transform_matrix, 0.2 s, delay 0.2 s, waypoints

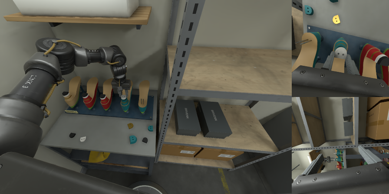R 75 -215 -26, 99 9 10, 11 -11 -99, 110. L 610 290 199, 0 0 -100, -13 99 0, 35. Base. Camera 128 18 744, 67 16 -73, 23 -97 0
right matrix: 0.081 0.113 0.990 0.075 -0.989 -0.113 0.094 -0.215 0.123 -0.987 0.103 -0.026; gripper: 0.110
left matrix: -0.991 -0.134 -0.001 0.610 -0.134 0.991 0.002 0.290 0.001 0.002 -1.000 0.199; gripper: 0.035
base: 0.000 0.000 0.000

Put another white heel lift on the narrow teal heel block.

right matrix: 0.072 0.112 0.991 0.075 -0.990 -0.114 0.085 -0.215 0.123 -0.987 0.103 -0.026
left matrix: -0.991 -0.131 0.002 0.610 -0.131 0.991 0.001 0.290 -0.002 0.001 -1.000 0.185; gripper: 0.032
